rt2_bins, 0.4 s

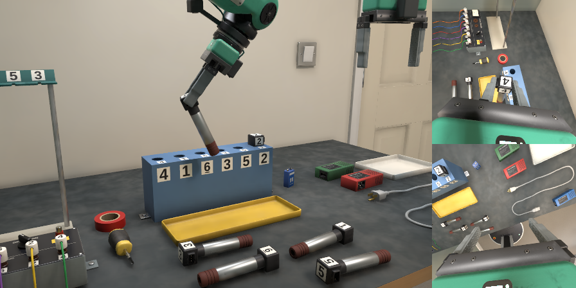R 577 -72 328, 0 0 -100, 0 -100 0, 110. L 651 317 263, 12 57 -81, 99 -15 4, 34. Camera -44 450 344, 94 -25 -24, -26 -97 -1

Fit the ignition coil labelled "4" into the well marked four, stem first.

0 128 128 128 128 128 128 0 154 158 135 183 124 119 255
